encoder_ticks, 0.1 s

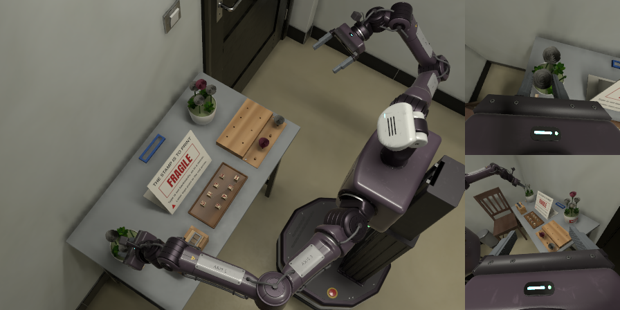R joints -12 67 56 123 -77 42 -101, 397 -267 1142, 41 83 -38, 87 -48 -13, 110. L joints 121 76 -124 71 -47 6 -82, 618 600 963, 65 9 -76, 16 -99 2, 37. Torso joints 649. Base. Camera 165 786 2565, 19 -37 -91, -84 -53 3
1909,2811,2690,3451,1177,2526,897,110,3422,2912,633,2856,1512,2113,1115,37,649,0,0,2048

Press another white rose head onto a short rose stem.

1909,2811,2690,3451,1178,2526,897,110,3408,2913,632,2859,1527,2111,1119,25,649,0,0,2048
